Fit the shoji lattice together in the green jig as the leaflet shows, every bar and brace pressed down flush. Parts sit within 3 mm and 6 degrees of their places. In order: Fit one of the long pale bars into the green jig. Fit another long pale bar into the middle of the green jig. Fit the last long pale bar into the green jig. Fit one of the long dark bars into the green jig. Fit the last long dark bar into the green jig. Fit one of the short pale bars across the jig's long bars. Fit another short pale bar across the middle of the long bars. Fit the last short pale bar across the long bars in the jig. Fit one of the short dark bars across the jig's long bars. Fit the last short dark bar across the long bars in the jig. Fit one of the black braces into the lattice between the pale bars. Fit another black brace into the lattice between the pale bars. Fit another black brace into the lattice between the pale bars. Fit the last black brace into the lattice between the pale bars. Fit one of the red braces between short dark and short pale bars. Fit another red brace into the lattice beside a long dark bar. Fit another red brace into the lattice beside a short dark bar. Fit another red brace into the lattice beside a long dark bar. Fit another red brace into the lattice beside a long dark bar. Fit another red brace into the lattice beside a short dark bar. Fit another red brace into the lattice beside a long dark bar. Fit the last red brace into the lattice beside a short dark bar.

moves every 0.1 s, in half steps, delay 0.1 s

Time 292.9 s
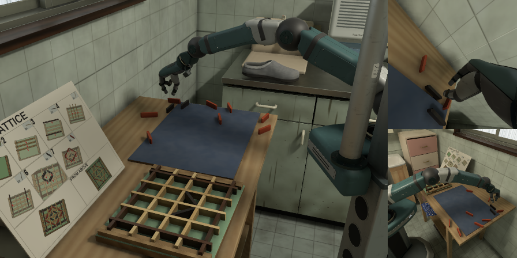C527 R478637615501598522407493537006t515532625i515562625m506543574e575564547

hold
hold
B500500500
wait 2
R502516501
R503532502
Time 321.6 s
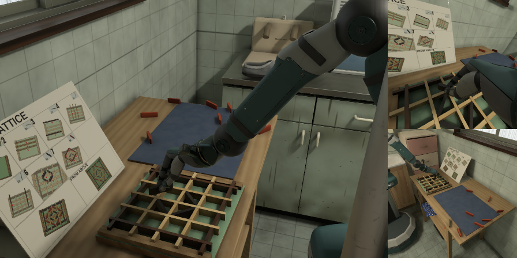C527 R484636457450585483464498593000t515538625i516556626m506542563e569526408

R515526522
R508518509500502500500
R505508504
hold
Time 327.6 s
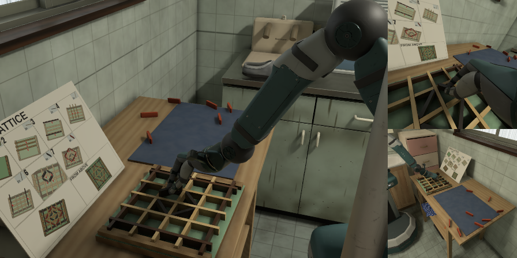C527 R488643462449585486468497595000t515538625i516556626m506542563e567530413

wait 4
R503500500
R503504500
R500506500
R498514499
R500518500
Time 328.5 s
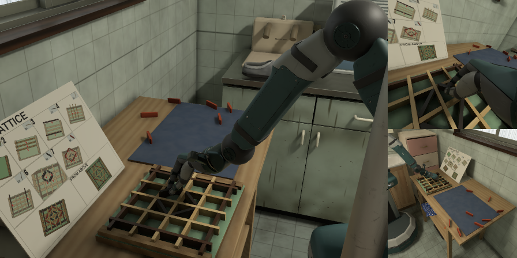C527 R488645462449585486468497595000t515538625i516556626m506542563e566530413

R500516500
R500512500
hold
R500502500
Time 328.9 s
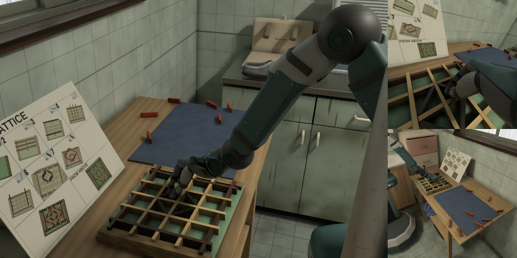C527 R488648462449585486468497595000t515538625i516556626m506542563e565532414

hold
hold
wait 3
R500472500
R500450497
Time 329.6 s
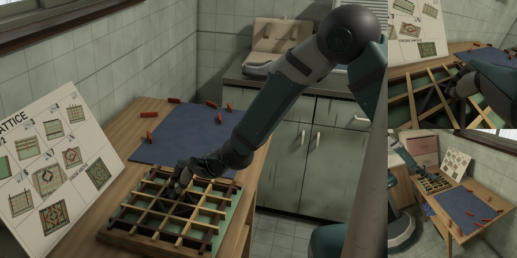C527 R488646462449585486468497595000t515538625i516556626m506542563e566531413

R496460489499498502500
R490488484497498500500
R491510488
R497518495
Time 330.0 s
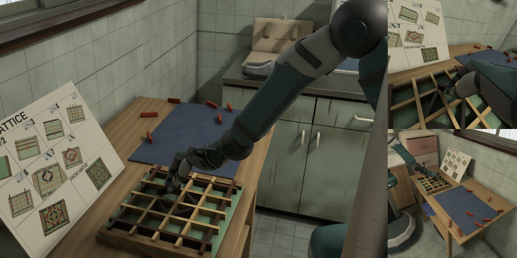C527 R486641460449585484468498595000t515538625i516556626m506542563e568529411

R500514497
hold
R500498500
R500496500
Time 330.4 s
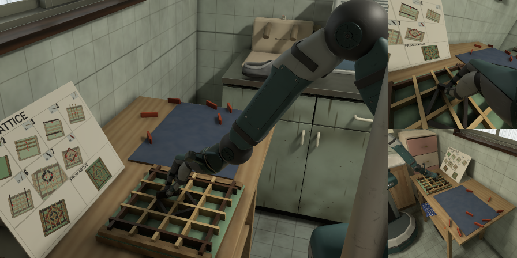C527 R486643460449585484467498595000t515538625i516556626m506542563e567529412

R500496500
hold
hold
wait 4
R500494500
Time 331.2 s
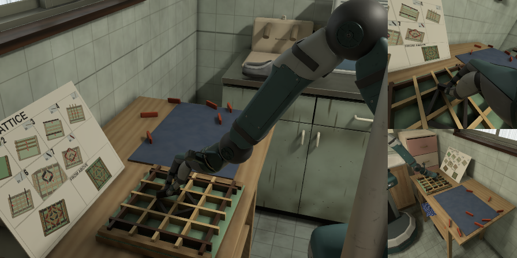C527 R486643460449585484467498595000t515538625i516556626m506542563e567529411

R500490500
R500490500
R500492500
hold
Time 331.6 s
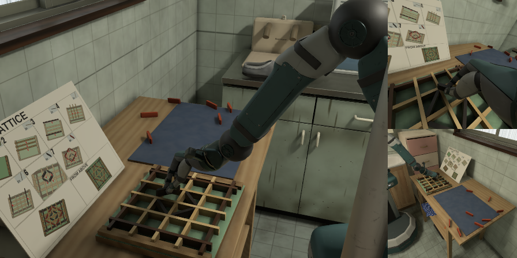C527 R486641460449585484467498595000t515538625i516556626m506542563e568528411

hold
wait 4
R499482492500500503500
R497468475499498504500
R493476441498494509500
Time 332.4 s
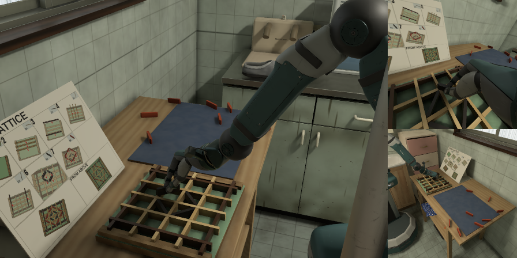C527 R486639459448584484467498595000t515538625i516556626m506542563e569527410

R488494409497490513500
R485502394496488515500
R483500390496486515500
R482500387495486516500
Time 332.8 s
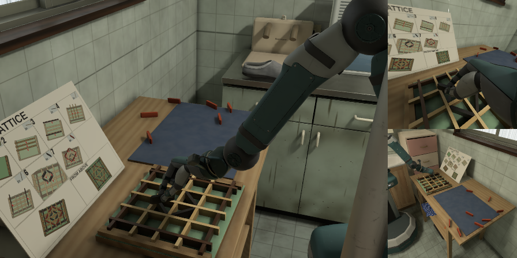C527 R484636443443579480462496592000t515538625i516555626m506542563e570525403

R482502387495484516500
R481504388493484515500
R482504387490484515500
R483502390490484515500
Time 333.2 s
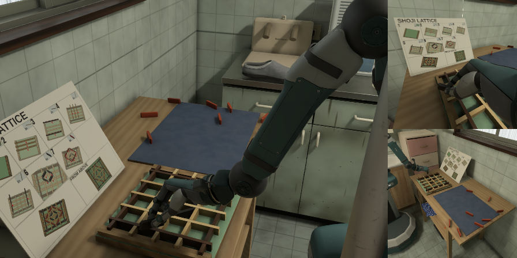C527 R479636416436570469452494587000t515538625i516555626m506542563e566525395

R484500398492484514500
R488502422493488509500
R492502448495492506500
R495500473
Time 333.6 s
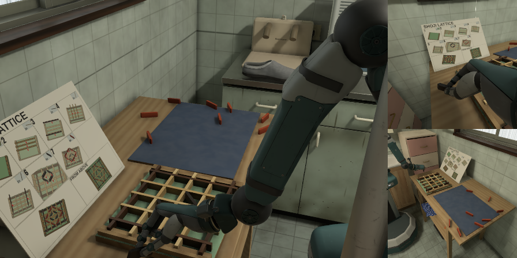C527 R476636398434563459444494583000t515538625i516555626m506542563e562526390

R497500488499498502500
hold
hold
R500498500
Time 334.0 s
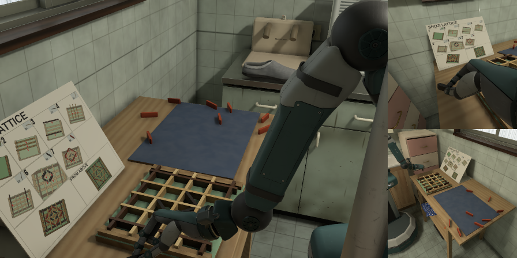C527 R476636395434562458443494582000t515538625i516555626m506542563e562526389

hold
B503500499
B512500498
B525500496
B538500494
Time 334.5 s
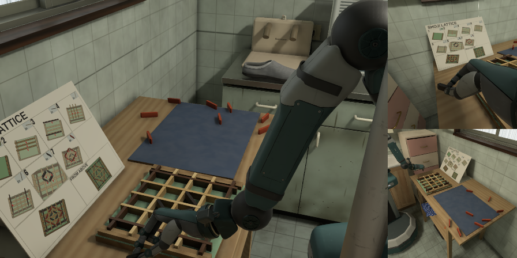C527 R476636397434562458443494582000t515538625i516555626m506542563e562526392

B549500492
B557499490
B561499489
B562499490
